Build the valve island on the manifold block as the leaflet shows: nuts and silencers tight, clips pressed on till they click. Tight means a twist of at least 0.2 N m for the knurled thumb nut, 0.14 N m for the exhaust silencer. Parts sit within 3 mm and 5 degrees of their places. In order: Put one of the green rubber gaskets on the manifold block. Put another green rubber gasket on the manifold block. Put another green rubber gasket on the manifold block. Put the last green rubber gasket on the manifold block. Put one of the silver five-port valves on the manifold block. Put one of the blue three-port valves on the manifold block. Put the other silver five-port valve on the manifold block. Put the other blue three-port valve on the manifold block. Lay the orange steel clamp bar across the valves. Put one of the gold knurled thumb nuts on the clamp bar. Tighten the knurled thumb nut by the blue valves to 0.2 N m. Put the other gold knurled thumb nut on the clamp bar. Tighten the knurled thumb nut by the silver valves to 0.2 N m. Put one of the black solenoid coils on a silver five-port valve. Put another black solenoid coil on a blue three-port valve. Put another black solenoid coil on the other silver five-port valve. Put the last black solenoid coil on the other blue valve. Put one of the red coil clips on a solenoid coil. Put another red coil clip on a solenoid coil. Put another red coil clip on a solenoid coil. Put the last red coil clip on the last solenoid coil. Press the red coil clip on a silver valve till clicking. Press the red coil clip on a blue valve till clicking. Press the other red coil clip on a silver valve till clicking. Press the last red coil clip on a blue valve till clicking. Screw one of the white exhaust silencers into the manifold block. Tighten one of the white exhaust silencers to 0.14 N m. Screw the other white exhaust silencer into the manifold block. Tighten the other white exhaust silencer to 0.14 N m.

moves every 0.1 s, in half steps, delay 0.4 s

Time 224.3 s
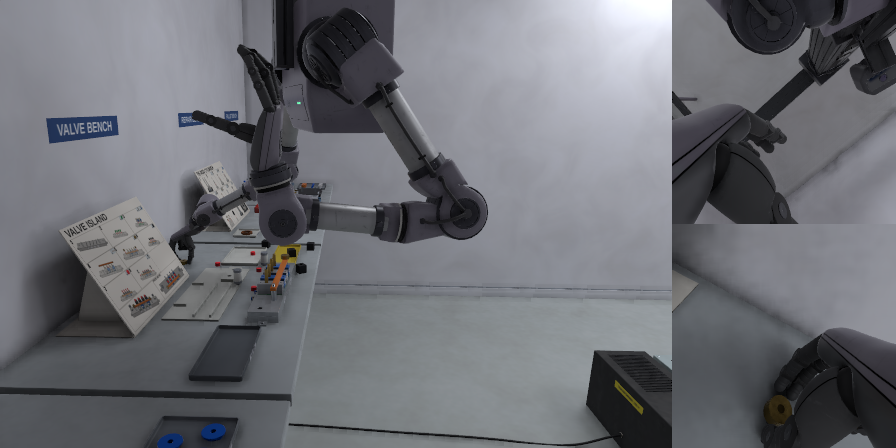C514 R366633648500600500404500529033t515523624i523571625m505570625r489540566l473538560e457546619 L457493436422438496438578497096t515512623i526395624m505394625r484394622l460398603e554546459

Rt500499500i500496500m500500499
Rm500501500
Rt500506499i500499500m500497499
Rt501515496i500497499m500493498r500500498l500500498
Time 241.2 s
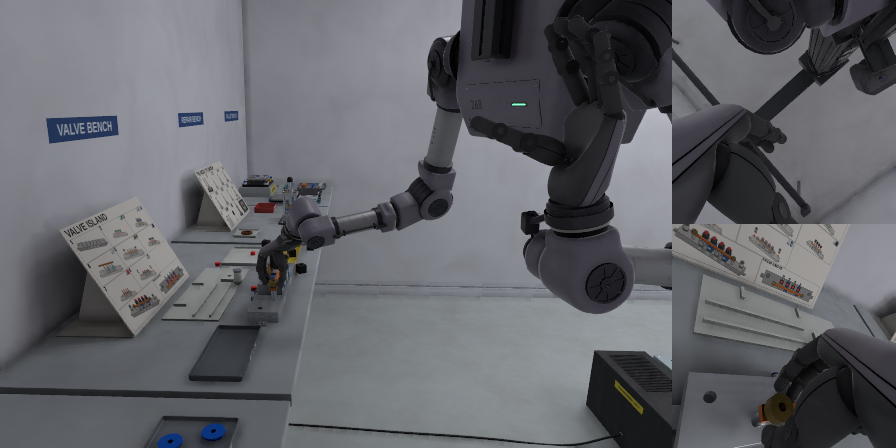C514 R458615552501600501413501549034t515522624i523571625m505571625r489540566l473538559e560554547 L546493375422438497438578497096t515512623i526395624m505394625r484394622l460398603e643546398

R499498503497414499500
R500498500497414499500
R497498499497410499500
R498498501497404499500
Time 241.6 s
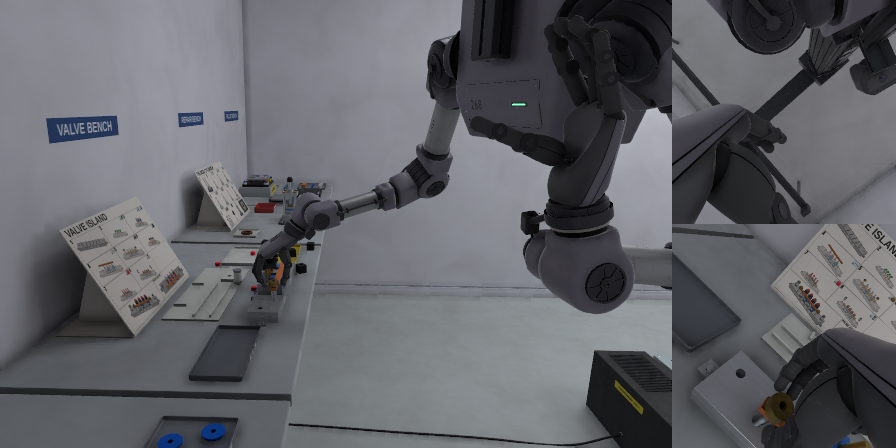C514 R459615552501600501403501476034t515522624i523571625m505571625r489540566l473538559e559543564 L546493375422438497438578497096t515512623i526395624m505394625r484394622l460398603e643546398

R497496499497400499500
R497496499499394498500
R495496498499396498500
R490496499499394498500t493500500
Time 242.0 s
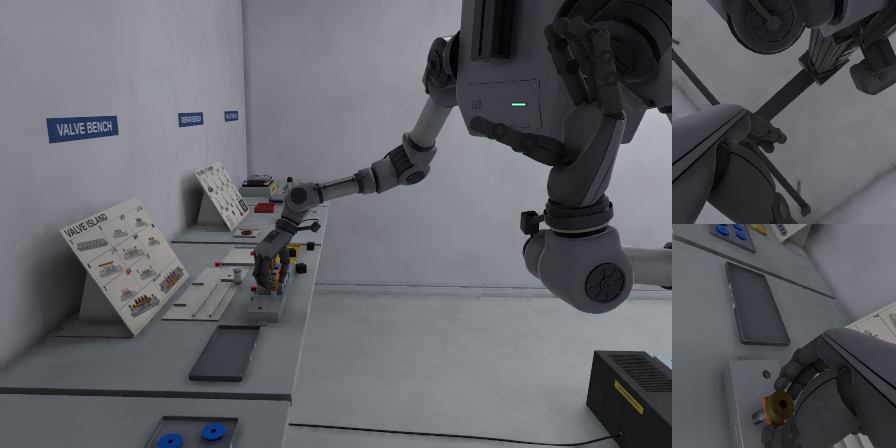C514 R459616552500600502438501422034t515522624i523571625m505571625r489540566l473538559e547537569 L546493375422438497438578497096t515512623i526395624m505394625r484394622l460398603e643546398

R486496496498392501500t489498500
R484494491498390501500t485494501
R482494485498392501500t481490501
R496496489501410497500t492494500
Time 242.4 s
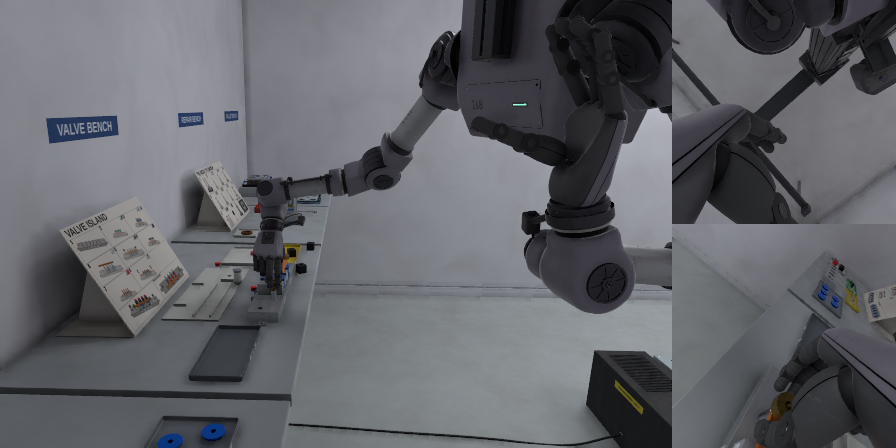C514 R460616553500600501510501400033t524524624i523571625m505571625r489540566l473538559e526539556 L547493375422438496438578497096t515512623i526395624m505394625r484394622l460398603e643546399

R506498499503434496500t501499500
R503498501503464496500t505501500
R499498498502488499500
hold
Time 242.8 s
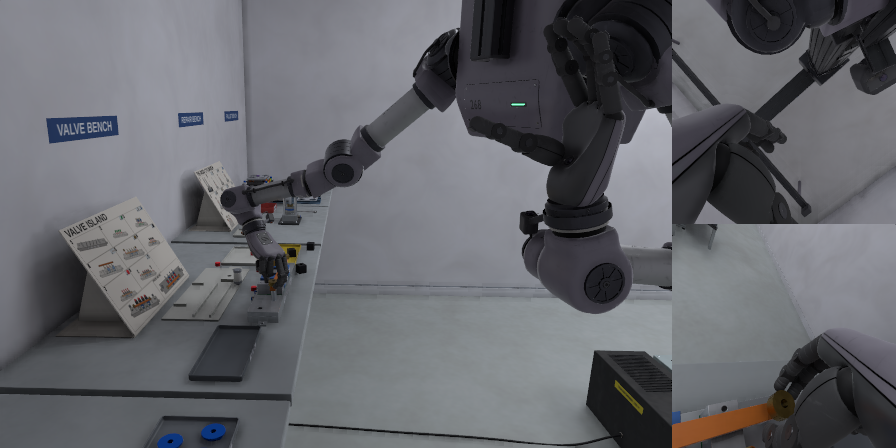C514 R457615552499600499578501437034t512522624i523571625m505571625r489540566l473538559e502533536 L546493375422438496438578497096t515512623i526395624m505394625r484394622l460398603e643546399

hold
R499500498t500501500m500498500
Rt500504500i500496500m500495500
hold
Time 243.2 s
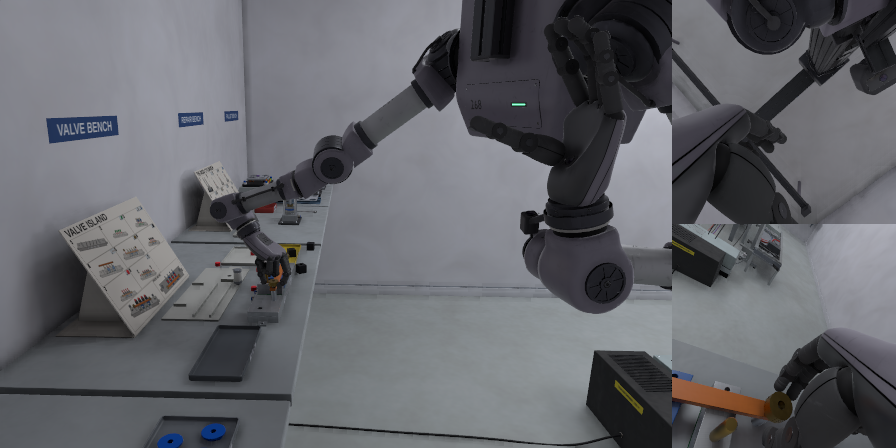C514 R458615552500600500593500464035t514521624i523571625m505571625r489540566l473538559e499531530 L546493375422438496438578497096t515512623i526395624m505394625r484394622l460398603e643546399

R500502500500502500500t500504500m500495500
R499502498500504500500t500503500i500497500m500495500
R499500498500508500500t500503500i500497500m500495500
R502500499500532500500t500503500i500497500m500495500
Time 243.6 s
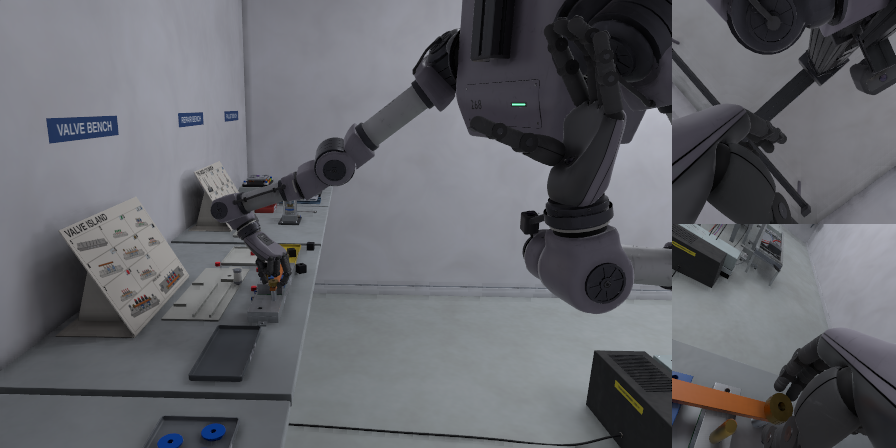C514 R458615552500600500593500464032t515523624i523571625m505569625r489540566l473538559e499532530 L546493375422438497438578497096t515512623i526395624m505394625r484394622l460398603e643546398

R501500502500558500500t500503500i500501500m500495500
R500500504500582500500t500499500m500495500
R499500503500598500500t501503500i500499500m500498499
R502500504500604500500t501509498i500495499m500495497r500500498l500500499
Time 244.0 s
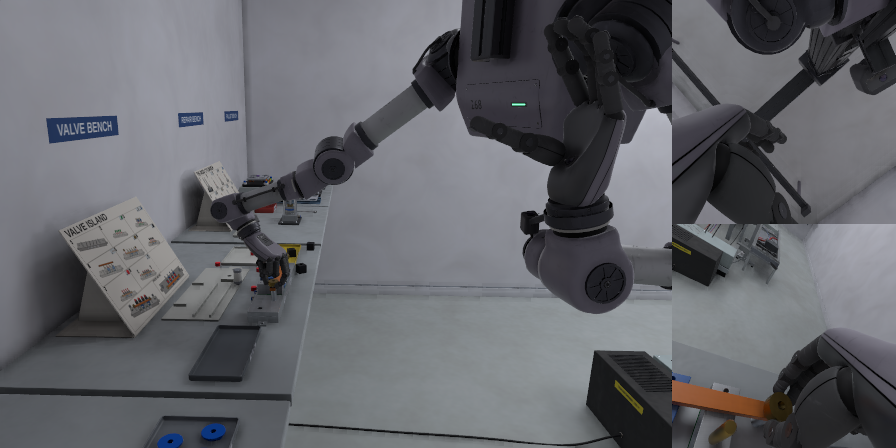C514 R458615551500600500592500461023t515527624i522566625m505563625r489540566l473538559e499531530 L546493375422438497438578497096t515512623i526395624m505394625r484394622l460398603e643546398

R502500504499608503500t502515496i499492498m500493496r500500497l500500497
R504500503497606504500t502515496m500491496
R503498501496604502500i499493499m500489496r500500497
R503498501498604501500m500488495r500500497l500500498
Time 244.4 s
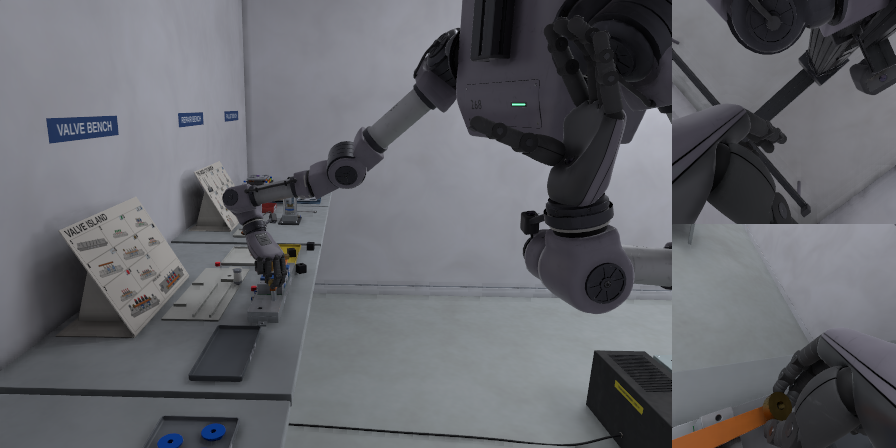C514 R458615551500600501556501417022t514527624i522567625m505561626r489540566l473538559e509536542 L546493375422438497438578497096t515512623i526395624m505394625r484394622l460398603e643546398

R503500501498606501500m500490496l500500498
R504500500499598503500t503515496m500491496r500500497l500500498
R504500498499594503500l500501498
R503500496499590503500
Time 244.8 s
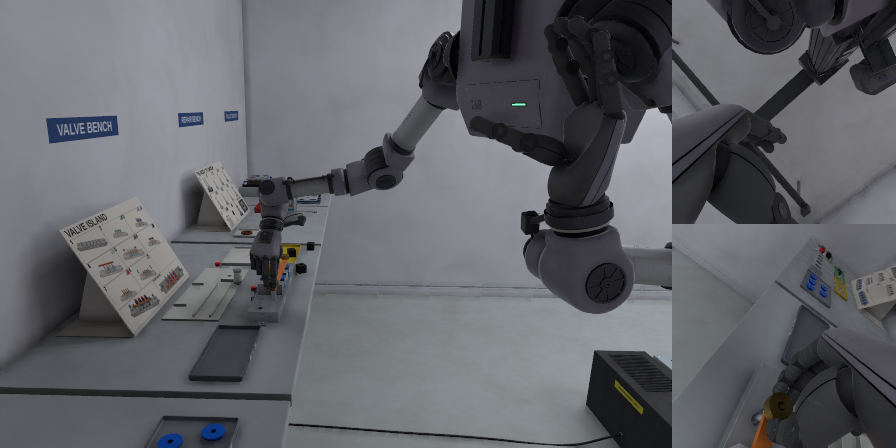C514 R458615552501600502480502402018t513529624i522564625m505561626r489540563l473538556e533539562 L546493375422438497438578497096t515512623i526395624m505394625r484394622l460398603e643546398

R503498496499590503500i499493498r500501497l500501498
R503500496500590504500
R502500495501594502500
R500498496503602501500r500501499l500501499
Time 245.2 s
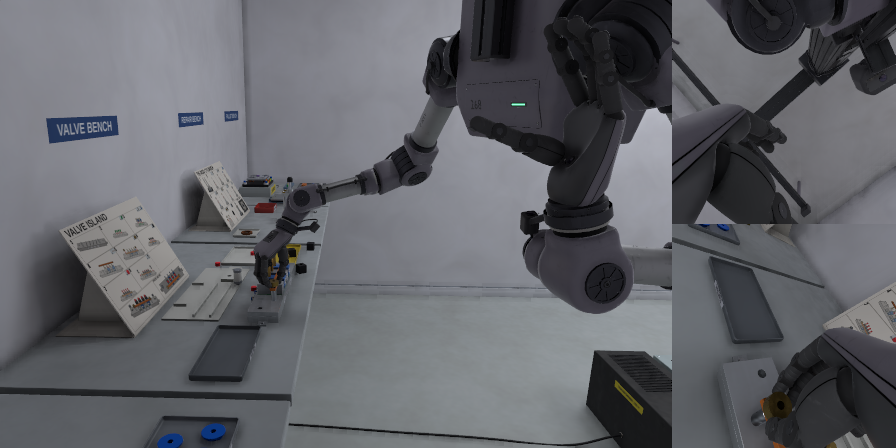C514 R458615552502600501419502442018t514530624i522564625m505561626r489540559l473538554e552538569 L546493375422438497438578497096t515512623i526395624m505394625r484394622l460398603e643546398

R500500496503608501500
R500500496503608501500
R498498496503606501500
R498498496503604501500
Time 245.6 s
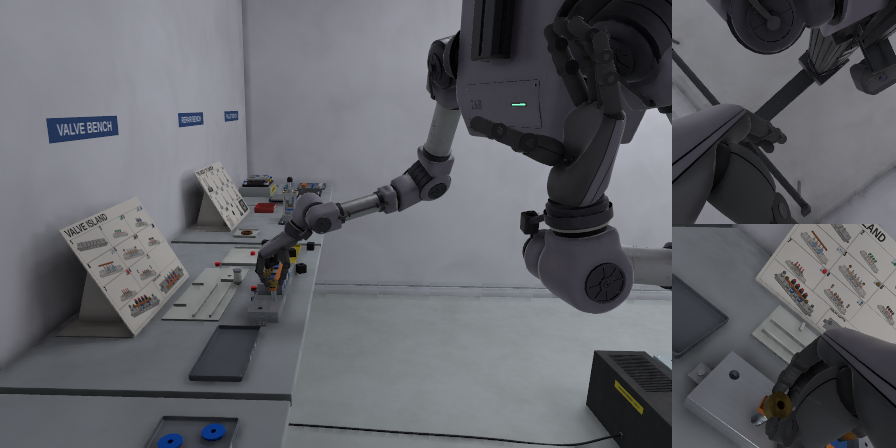C514 R459615552501600499400501506018t514530624i522564625m505561626r488541557l473539552e561547558 L546493375422438496438578497096t515512623i526395624m505394625r484394622l460398603e643546399

R498498496503604501500
R496498497502606499500
R496498497502606499500
R496498497502604499500
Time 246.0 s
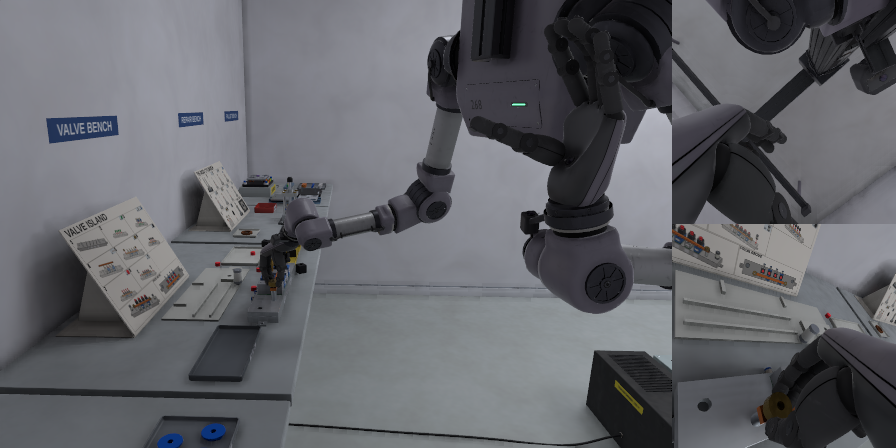C514 R459615552501600500436501577018t514529624i522564625m505561626r488542556l472540551e556557539 L546493375422438496438578497096t515512623i526395624m505394625r484394622l460398603e643546399

R497498499502606499500
R497498499500608500500
R497498499500606500500
R498498501499600498500
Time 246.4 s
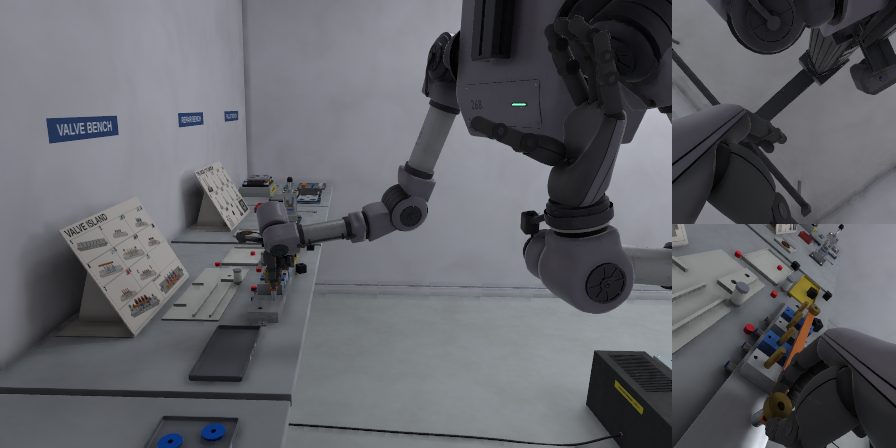C514 R459615552500600500510500599018t514529624i522564625m505561625r488542556l472540551e538558526 L546493375422438496438578497096t515512623i526395624m505394625r484394622l460398603e643546399

R498498501499582498500t504515495m500492497r500501500
R498496501499560498500
R498496501499530498500
R499498503t502514496
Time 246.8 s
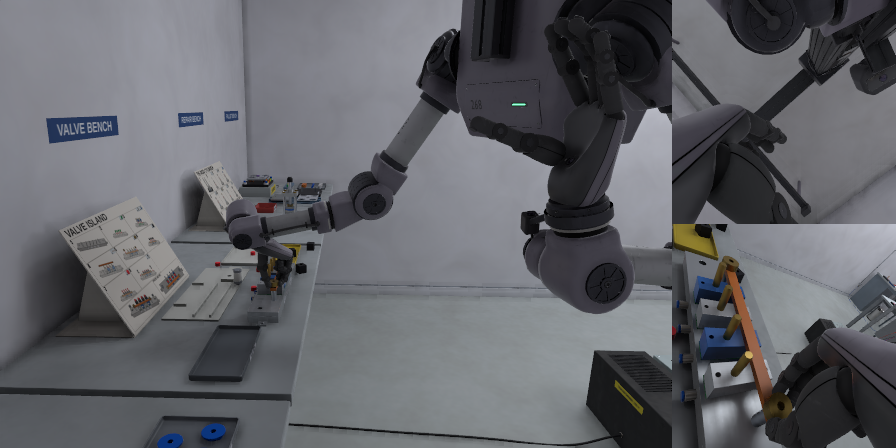C514 R459615551499600500578500562018t514529624i522564625m505561626r488542556l472540551e517549523 L546493375422438496438578497096t515512623i526395624m505394625r484394622l460398603e643546398

R499498503500502500500t502512497i500494498m500494498
Rt502510497i500495498m500495498
Rt502511497
Rt501507498i500497499m500497499
